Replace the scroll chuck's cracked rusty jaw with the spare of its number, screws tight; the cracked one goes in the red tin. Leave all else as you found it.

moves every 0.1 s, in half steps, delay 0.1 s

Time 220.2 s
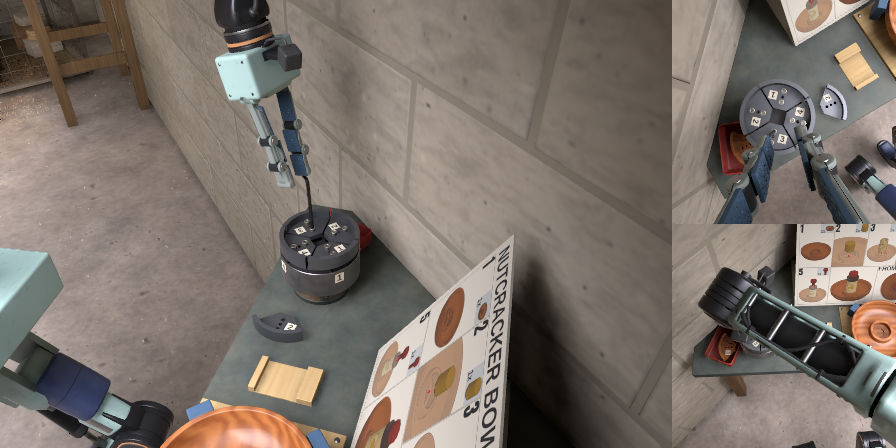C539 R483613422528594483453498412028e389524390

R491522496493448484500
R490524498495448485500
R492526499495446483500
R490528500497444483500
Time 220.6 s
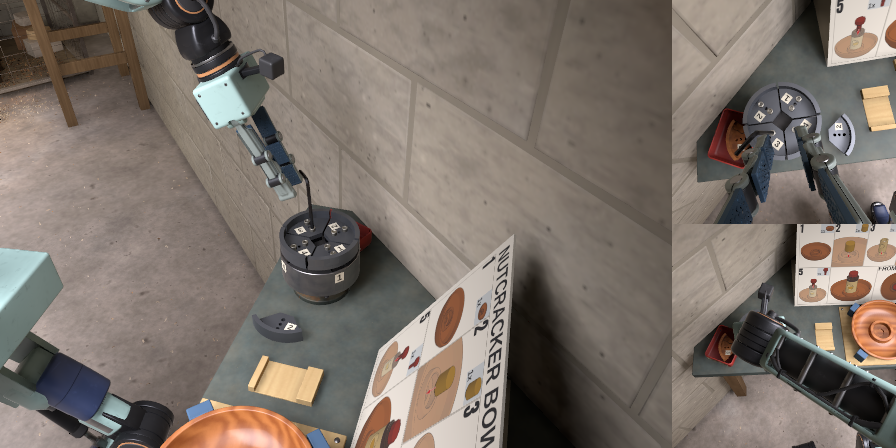C539 R481618421545589493492496400028e378521386

R490528500497446483500
R492526501497448483500
R493526503499452482500
R500522502502462478500
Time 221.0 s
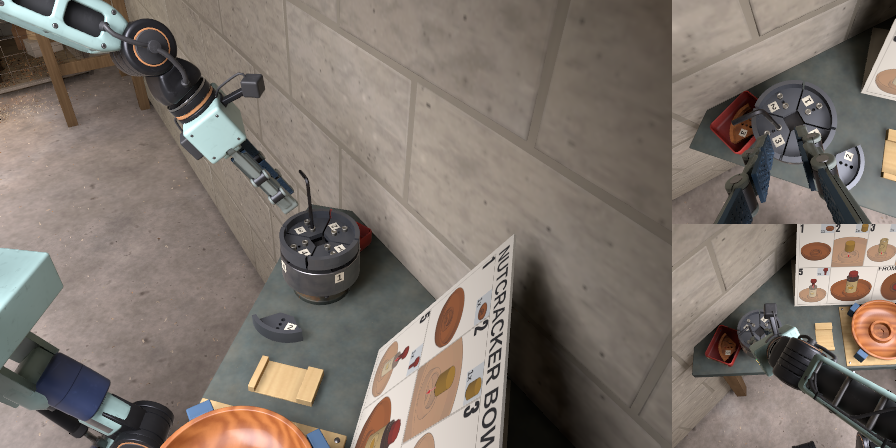C539 R479624422556582512531492405028e371520383

R508518503505478474500
R515516509509490471500
R516516511514496470500
R515510505511500474500e523504516
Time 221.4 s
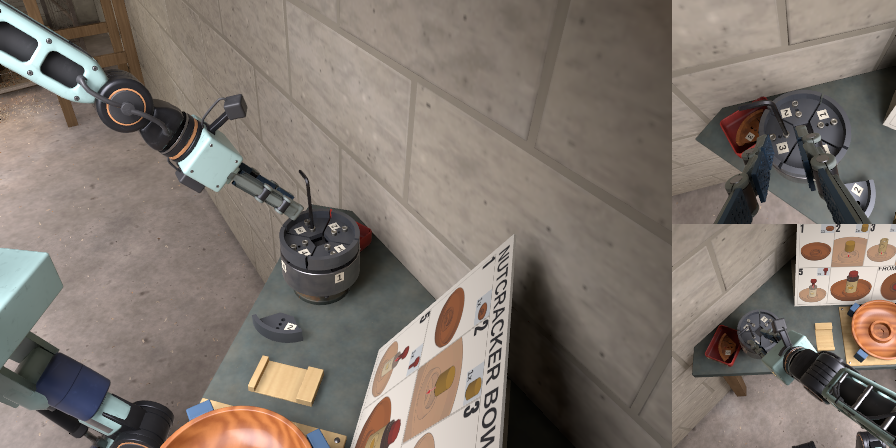C539 R481628423568569526544490411028e374520384

R508504499505502485500
hold
hold
hold
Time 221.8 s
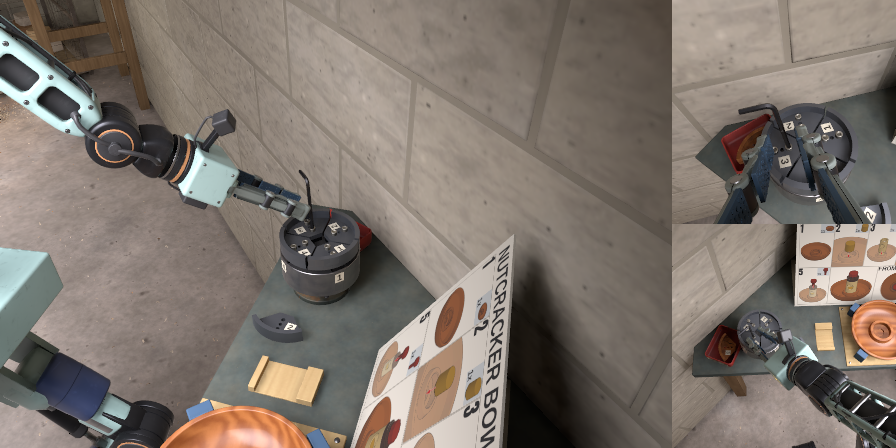C539 R482629423575561527542489410028e375521385

R508504503502500502488
R515508505
R519510507501500504500
R517508507
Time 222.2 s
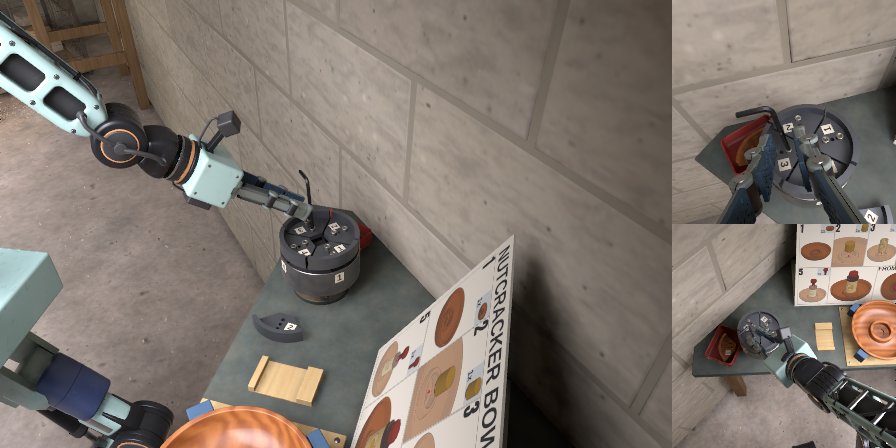C539 R484630424574561528542490410016e377521386

R511504504
hold
hold
R498500500502500500484
